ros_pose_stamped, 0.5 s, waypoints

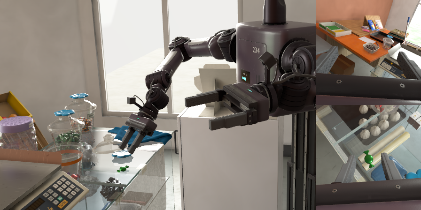R 506 -208 78, 66 21 -72, 31 -95 0, 47. L 514 448 376, 100 -2 -7, -2 -99 13, 110. Base. Camera 884 1260 638, -31 -91 -26, -94 34 -6
right_pose: {position: {x: 0.5064, y: -0.2081, z: 0.0783}, orientation: {x: -0.917, y: -0.145, z: -0.368, w: 0.057}}
right_gripper: {position: 0.0466}
left_pose: {position: {x: 0.5140, y: 0.4477, z: 0.3759}, orientation: {x: 0.731, y: 0.039, z: 0.679, w: 0.053}}
left_gripper: {position: 0.1100}
base: {forward: 0.0000, left: 0.0000, turn_left: 0.000}

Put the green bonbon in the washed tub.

right_pose: {position: {x: 0.5271, y: -0.1996, z: 0.0194}, orientation: {x: -0.915, y: -0.144, z: -0.371, w: 0.059}}
left_pose: {position: {x: 0.5135, y: 0.4479, z: 0.3760}, orientation: {x: 0.731, y: 0.039, z: 0.680, w: 0.053}}
base: {forward: 0.0001, left: -0.0002, turn_left: 0.000}
